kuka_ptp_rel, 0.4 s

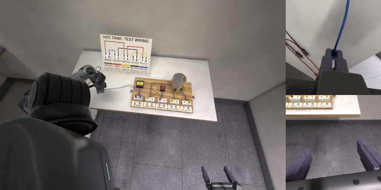R joints 34 48 -60 100 -35 -7 -143, 494 -101 1062, 33 68 -65, 94 -32 14, 94. L joints -49 23 45 98 -64 -59 34, 22 607 934, -21 24 -95, -4 -97 -24, 10. Torso joints 657. Base. Head 71 63. Camera 181 60 1770, 15 43 -89, 95 -33 0

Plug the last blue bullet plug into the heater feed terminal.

L: PTP_REL {A1 -4.73, A2 -5.34, A3 -4.21, A4 14.00, A5 31.01, A6 4.70, A7 -7.98}
L: GRIP(0.2)
